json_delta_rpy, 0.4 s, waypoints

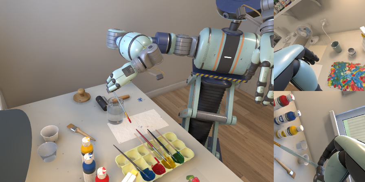R 476 -482 231, -14 -59 -80, 90 -41 14, 0, tips 18 38 106, 19 52 108, 6 45 63, -10 42 56. L 609 -45 417, 0 0 -100, -100 0 0, 96, tips 15 12 123, 21 -106 124, 4 -106 125, -13 -107 122. Camera 1110 -271 680, -82 -14 -56, -21 98 7

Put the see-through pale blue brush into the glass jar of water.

{"right": {"position": {"x": -74.6, "y": -59.2, "z": 42.2}, "rotation": {"roll": -22.6, "pitch": 11.7, "yaw": 9.3}, "grip": 0.01, "thumb": {"thumb_x": 0.7, "thumb_y": 4.6, "thumb_z": -2.4}, "index": {"index_x": 1.0, "index_y": -4.8, "index_z": -2.9}, "middle": {"middle_x": 0.0, "middle_y": 0.1, "middle_z": 0.0}, "ring": {"ring_x": 0.0, "ring_y": 0.0, "ring_z": -0.1}}, "left": {"position": {"x": -0.2, "y": 0.0, "z": 0.3}, "rotation": {"roll": 0.0, "pitch": -0.1, "yaw": 0.0}}}
